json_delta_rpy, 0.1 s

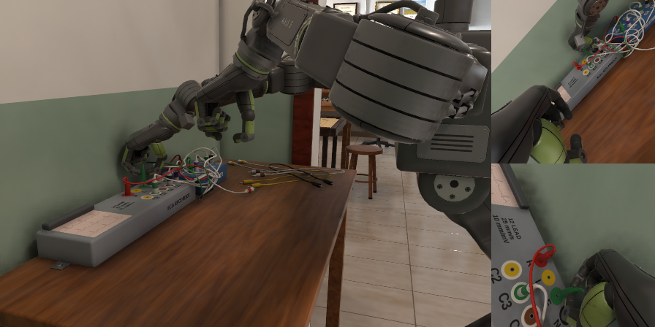R 660 76 76, 18 -10 -98, 85 52 10, 1, tips 18 34 107, 19 55 109, 7 45 62, -10 42 56, -22 42 51. L 376 253 203, 0 0 -100, -97 25 0, 13, tips 17 -27 106, 17 -67 108, 7 -44 74, -10 -41 66, -21 -39 59. Base. Camera 127 896 333, 31 -92 -23, -95 -32 1

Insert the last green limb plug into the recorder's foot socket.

{"right": {"position": {"x": -0.3, "y": 0.0, "z": -1.2}, "grip": 0.00}}
